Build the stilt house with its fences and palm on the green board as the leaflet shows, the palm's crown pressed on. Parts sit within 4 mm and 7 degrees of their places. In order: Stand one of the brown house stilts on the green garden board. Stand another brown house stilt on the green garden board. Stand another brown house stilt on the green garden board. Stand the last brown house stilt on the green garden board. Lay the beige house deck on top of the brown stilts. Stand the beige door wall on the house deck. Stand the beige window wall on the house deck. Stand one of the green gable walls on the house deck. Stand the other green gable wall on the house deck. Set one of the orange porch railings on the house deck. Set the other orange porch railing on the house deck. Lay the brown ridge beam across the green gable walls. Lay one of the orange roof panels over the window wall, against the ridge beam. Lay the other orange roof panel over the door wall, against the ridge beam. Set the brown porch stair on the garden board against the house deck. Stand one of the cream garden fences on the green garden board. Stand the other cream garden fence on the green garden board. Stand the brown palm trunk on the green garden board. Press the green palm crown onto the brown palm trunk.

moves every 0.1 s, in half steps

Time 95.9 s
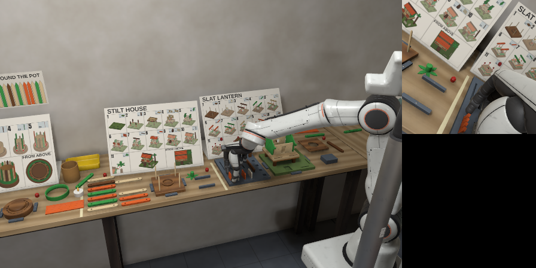C527 R533706551496600498471501596024t521534676i521598678m509562605r486557594l470555585e630598472

Rt500503500i500494499
Rt500504500i500494499
Rt500504500i500494500
Rt500500499i500499500
Rt501506498i501493498m500500498r500500498l501500498
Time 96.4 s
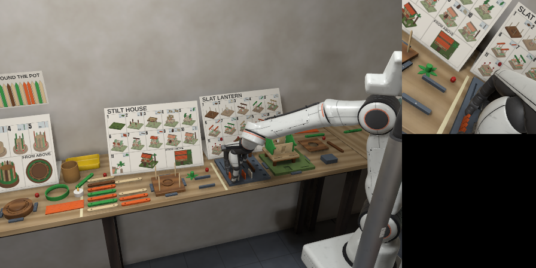C527 R533706551496600498471500596020t521536676i522594678m509562605r486557594l470555585e630598472

Rt501513497i502486496m500499495r500500496l501501496
R504494500t501518496i502483495r500500496
R507472501500502500500m500500495r500500496l501501496
R513446502500506500500t501517496i502482495m500500495r500500496l501501497
R531426510500518500500r500500496l501501497
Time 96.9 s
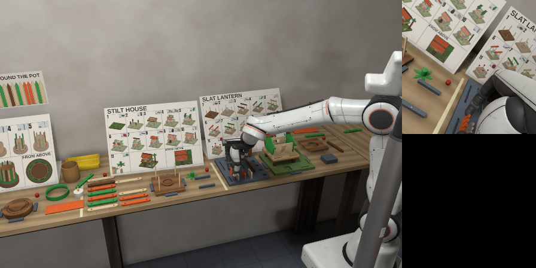C527 R535698552496600499474500597018t521538676i522592678m509561597r486557587l470557578e632597470

R548418516500530500500m500500496r500501496l500501497
R559418519497534499500t502518496m500500496r500501496l500501497
R560422521497536499500
R562434520499536498500i503483495m500501496r499501496l500501497
R562448520499536498500
